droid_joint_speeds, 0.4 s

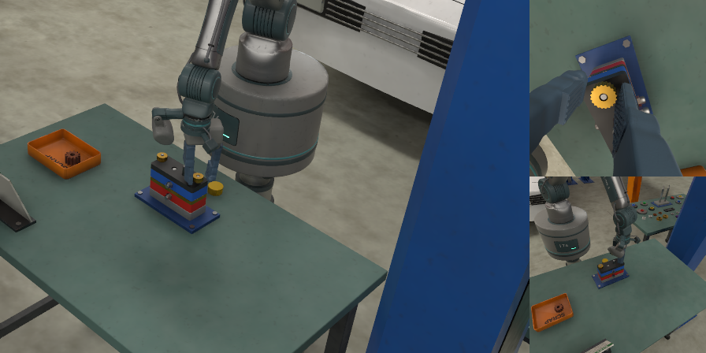R joints -33 35 111 0 34 148, 457 277 124, 0 0 -100, 91 -42 0, 33. Torso joints 244. Base. Camera 1369 1477 1170, -57 -60 -56, -77 62 12

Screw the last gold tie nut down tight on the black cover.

[-0.05, -0.04, -0.06, 0.02, 0.11, -2.16, 0.63, 0.000, 0.000, 0.000, 0.000]
